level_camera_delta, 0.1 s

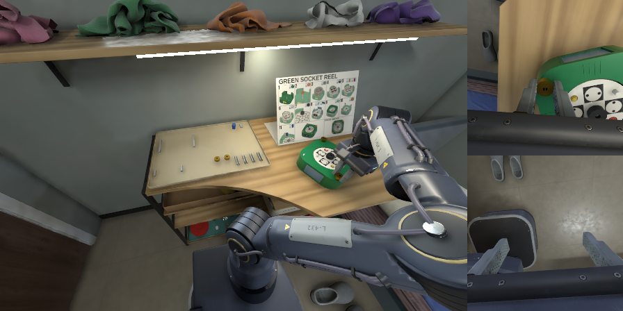R 419 467 -350, 0 100 0, 20 0 -98, 110. L 373 448 322, 0 100 0, -33 1 94, 23. Base. Head 78 47. Camera 1308, 0 73 68, 100 0 0

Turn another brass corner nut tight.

R500500500500500500500 L500500500500500500477 B500500500 E500500
